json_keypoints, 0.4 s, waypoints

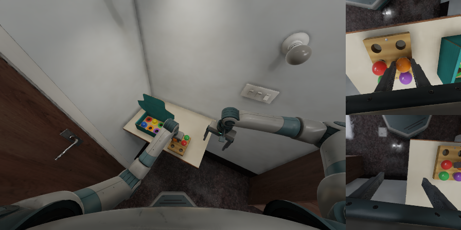R 453 -255 167, 0 0 -100, 55 83 0, 110. L 541 -21 53, 21 -11 -97, 47 88 0, 41. Base. Head 0 50. Camera 132 -2 826, 64 0 -77, 0 -100 0
{"right": {"points": [452.5, -255.1, 287.4, 416.9, -309.2, 167.4, 488.3, -201.1, 167.4]}, "left": {"points": [515.6, -7.8, 169.0, 555.7, 5.7, 52.6, 526.9, -48.4, 52.5]}, "base": [0.0, 0.0, 0.000], "head": [0.000, 0.874]}

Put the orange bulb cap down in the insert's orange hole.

{"right": {"points": [452.4, -254.9, 287.4, 416.8, -309.1, 167.5, 488.2, -201.1, 167.4]}, "left": {"points": [516.2, -7.4, 194.2, 555.8, 5.2, 77.8, 528.0, -47.2, 77.8]}}
